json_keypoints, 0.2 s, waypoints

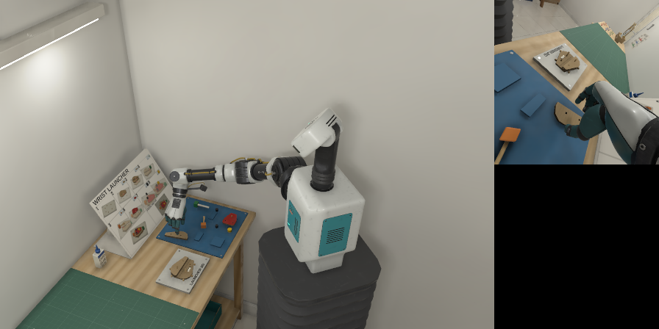R 342 -545 53, 2 2 -100, 52 85 2, 32, tips 15 14 125, 15 79 126, 7 44 74, -10 41 66, -21 39 60. Base. Camera 533 901 1450, -26 -76 -59, -95 32 1
{"arm": {"points": [339.9, -547.2, 173.1, 328.7, -567.7, 52.5, 356.2, -523.1, 53.8], "thumb": [15.5, 14.0, 124.7], "index": [15.1, 78.9, 125.7], "middle": [6.5, 43.9, 73.9], "ring": [-9.9, 40.7, 66.0], "little": [-21.0, 39.3, 59.7]}, "base": [0.0, 0.0, 0.000]}

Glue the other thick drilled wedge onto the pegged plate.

{"arm": {"points": [340.1, -546.2, 164.0, 328.3, -566.8, 43.6, 355.4, -522.5, 44.5], "thumb": [15.3, 13.8, 124.5], "index": [15.1, 79.1, 125.7], "middle": [6.6, 43.5, 73.7], "ring": [-9.9, 40.7, 65.7], "little": [-20.7, 39.3, 59.8]}, "base": [0.0, 0.1, 0.000]}
